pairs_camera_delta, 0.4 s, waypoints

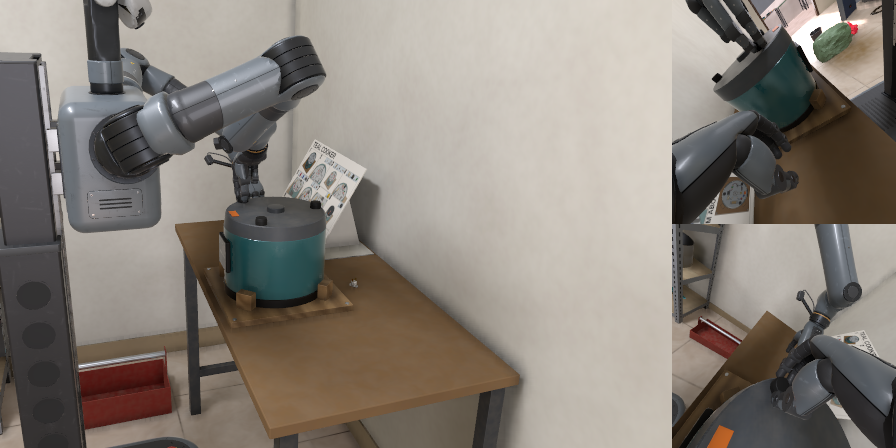R -233 -73 1542, -4 95 32, -29 -32 90, 19, tips 17 29 123, 25 65 125, 6 64 124, -13 42 57. L -255 -19 1755, -4 94 33, -52 -30 80, 29, tips 17 -24 123, 26 -70 125, 6 -69 124, -13 -40 67. Base. Camera 682, 5 -94 -33

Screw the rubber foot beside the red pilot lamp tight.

R: position x=+2 y=+1 z=+1 rotation rx=-1.7 ry=+33.9 rz=+11.7 grip=-15 thumb thumb_x=+2 thumb_y=+18 thumb_z=-5 index index_x=-1 index_y=-11 index_z=-4 middle middle_x=+0 middle_y=-7 middle_z=-3 ring ring_x=+0 ring_y=+0 ring_z=+0 | L: position x=+1 y=+0 z=+0 grip=+1 thumb thumb_x=+0 thumb_y=+0 thumb_z=+0 index index_x=+0 index_y=+1 index_z=+0 middle middle_x=+0 middle_y=+0 middle_z=+0 ring ring_x=+0 ring_y=+0 ring_z=+0 | base forward=+0 left=+0 turn_left=+0.0
